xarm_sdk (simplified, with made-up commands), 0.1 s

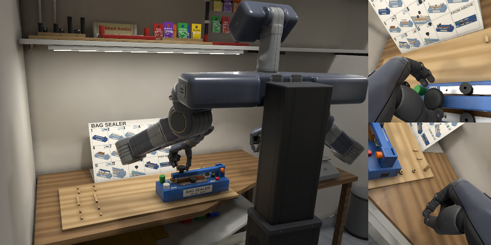R 473 -266 180, 0 0 -100, 70 71 0, 0, tips 11 45 124, 19 54 124, 6 44 68, -10 41 60, -22 40 54. L 440 122 147, 0 0 -100, -80 -60 0, 48, tips 15 -15 124, 24 -78 125, 6 -79 125, -10 -40 66, -22 -39 59. Base. Camera -737 489 657, 92 -29 -25, -30 -95 3
right.set_servo_cartesian([473.0, -266.3, 180.2, 179.8, 0.2, 135.5])
right.set_gripper_position(0)
right.move_thumb(10.9, 45.4, 123.5)
right.move_index(19.2, 54.0, 124.4)
right.move_middle(6.0, 43.8, 67.9)
right.move_ring(-9.8, 41.4, 60.0)
right.move_little(-21.7, 40.0, 54.5)
left.set_servo_cartesian([440.3, 122.3, 146.8, -179.9, 0.0, -53.4])
left.set_gripper_position(429)
left.move_thumb(15.1, -14.9, 124.2)
left.move_index(23.7, -78.1, 125.4)
left.move_middle(6.3, -78.6, 125.3)
left.move_ring(-9.7, -40.3, 66.0)
left.move_little(-21.7, -39.0, 59.2)
base.move(0.0, 0.0, 0.0)

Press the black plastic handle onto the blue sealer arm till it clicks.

right.set_servo_cartesian([473.0, -266.2, 180.1, 179.8, 0.2, 135.5])
right.set_gripper_position(3)
right.move_thumb(12.6, 46.6, 123.6)
right.move_index(19.0, 52.1, 123.7)
right.move_middle(6.1, 43.7, 67.2)
right.move_ring(-9.9, 41.5, 60.0)
right.move_little(-21.3, 40.0, 54.6)
left.set_servo_cartesian([441.1, 122.9, 146.7, -179.9, 0.0, -53.4])
left.set_gripper_position(428)
left.move_thumb(15.3, -14.3, 124.2)
left.move_index(23.6, -78.2, 125.4)
left.move_middle(6.3, -78.5, 125.3)
left.move_ring(-9.7, -40.3, 65.8)
left.move_little(-21.6, -39.0, 59.3)
